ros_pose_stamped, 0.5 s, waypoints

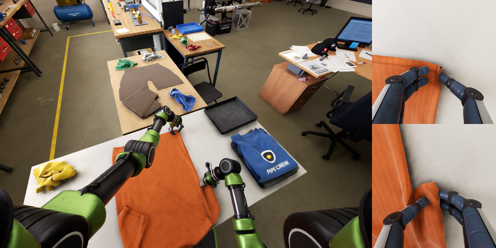R 341 -126 17, 3 2 -100, 28 -96 -1, 19, tips 0 -19 145, 12 17 147, -12 17 146. L 708 70 18, 0 0 -100, 38 -92 0, 19, tips 0 18 146, 12 -18 146, -12 -18 146. Base. Head 0 52. Camera 107 0 867, 62 0 -79, 0 -100 0
right_pose: {position: {x: 0.3405, y: -0.1264, z: 0.0173}, orientation: {x: -0.990, y: -0.142, z: -0.017, w: 0.009}}
right_gripper: {position: 0.0190}
right_thumb: {thumb_x: 0.0000, thumb_y: -0.0191, thumb_z: 0.1450}
right_index: {index_x: 0.0115, index_y: 0.0169, index_z: 0.1465}
right_middle: {middle_x: -0.0115, middle_y: 0.0173, middle_z: 0.1464}
left_pose: {position: {x: 0.7082, y: 0.0704, z: 0.0177}, orientation: {x: -0.981, y: -0.195, z: -0.002, w: 0.001}}
left_gripper: {position: 0.0187}
left_thumb: {thumb_x: 0.0000, thumb_y: 0.0179, thumb_z: 0.1456}
left_index: {index_x: 0.0115, index_y: -0.0178, index_z: 0.1461}
left_middle: {middle_x: -0.0115, middle_y: -0.0181, middle_z: 0.1461}
base: {forward: 0.0000, left: 0.0000, turn_left: 0.000}
head: {pan: 0.001, tilt: 0.902}

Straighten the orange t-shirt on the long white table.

right_pose: {position: {x: 0.3389, y: -0.1249, z: 0.0139}, orientation: {x: -0.990, y: -0.142, z: -0.017, w: 0.007}}
right_gripper: {position: 0.0035}
right_thumb: {thumb_x: 0.0000, thumb_y: -0.0127, thumb_z: 0.1454}
right_index: {index_x: 0.0115, index_y: 0.0076, index_z: 0.1466}
right_middle: {middle_x: -0.0115, middle_y: 0.0081, middle_z: 0.1464}
left_pose: {position: {x: 0.7046, y: 0.0756, z: 0.0143}, orientation: {x: -0.981, y: -0.195, z: -0.001, w: 0.000}}
left_gripper: {position: 0.0021}
left_thumb: {thumb_x: 0.0000, thumb_y: 0.0086, thumb_z: 0.1456}
left_index: {index_x: 0.0115, index_y: -0.0094, index_z: 0.1466}
left_middle: {middle_x: -0.0115, middle_y: -0.0097, middle_z: 0.1466}
base: {forward: -0.0001, left: 0.0000, turn_left: 0.000}
head: {pan: 0.000, tilt: 0.903}
